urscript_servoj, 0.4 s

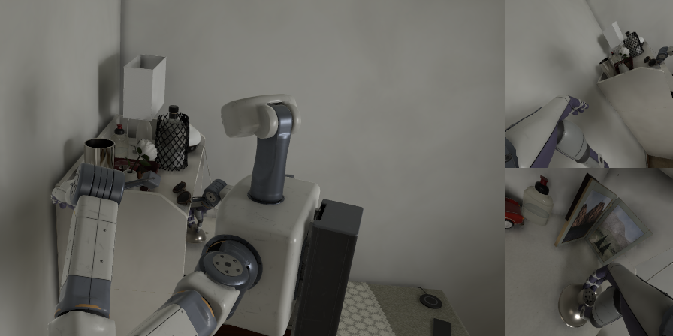R joints -8 55 12 79 39 -52 28, 455 -662 69, 0 0 -100, 79 -61 0, 27, tips 15 27 124, 24 67 125, 6 70 125, -10 40 61, -21 39 55. L joints 107 84 -60 136 111 -66 24, 360 198 533, 20 -25 -95, -73 60 -32, 96, tips 15 12 123, 21 -106 124, 4 -106 125, -13 -107 122, -28 -104 102. Torso joints 731. Base. Camera -154 961 1039, 23 -90 -37, -95 -28 11
servoj([-0.1472, 0.9646, 0.2176, 1.3860, 0.6845, -0.9105, 0.4881]) # right
rq_move(184) # right
set_thumb([0.015, 0.027, 0.124]) # right
set_index([0.024, 0.067, 0.125]) # right
set_middle([0.006, 0.070, 0.125]) # right
set_ring([-0.010, 0.040, 0.061]) # right
set_little([-0.021, 0.039, 0.055]) # right
servoj([1.8754, 1.4582, -1.0405, 2.3796, 1.9346, -1.1593, 0.4244]) # left
rq_move(0) # left
set_thumb([0.015, 0.012, 0.123]) # left
set_index([0.021, -0.106, 0.124]) # left
set_middle([0.004, -0.106, 0.125]) # left
set_ring([-0.013, -0.107, 0.122]) # left
set_little([-0.028, -0.104, 0.102]) # left
set_torso([0.731])
set_base([0.000, 0.000, 0.0000])

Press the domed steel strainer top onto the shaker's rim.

servoj([-0.5455, 0.9247, 0.5658, 1.6858, 0.7184, -0.9820, 0.5189]) # right
rq_move(224) # right
set_thumb([0.017, 0.046, 0.118]) # right
set_index([0.022, 0.056, 0.122]) # right
set_middle([0.006, 0.062, 0.122]) # right
set_ring([-0.010, 0.040, 0.058]) # right
set_little([-0.021, 0.039, 0.053]) # right
set_base([0.000, 0.000, -0.0001])
